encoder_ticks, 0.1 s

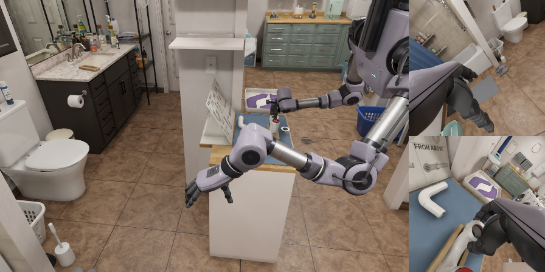R joints -15 18 97 -20 -82 94, 315 -481 125, 1 0 -100, 6 -100 0, 45, tips 12 16 124, 23 75 125, 5 77 126, -12 43 56, -28 40 51. L joints 25 25 92 25 -79 1, 593 425 331, 0 0 -100, -100 0 0, 96, tips 15 12 123, 26 -105 124, 5 -106 125, -16 -106 122, -40 -102 103. Torso joints 780. Base. Camera 522 996 919, 12 -83 -54, -99 -14 -2
1875,2254,3146,1822,1120,3122,45,12,16,124,23,75,125,5,77,126,-12,43,56,-28,40,51,2330,2332,3092,2330,1144,2057,96,15,12,123,26,-105,124,5,-106,125,-16,-106,122,-40,-102,103,780,0,0,2048

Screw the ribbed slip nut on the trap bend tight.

1916,2239,3115,1820,1042,3197,30,17,37,120,22,66,123,5,63,122,-12,43,56,-27,40,51,2330,2333,3093,2331,1144,2057,96,15,12,123,26,-105,124,5,-106,125,-16,-106,122,-40,-102,103,780,0,0,2048
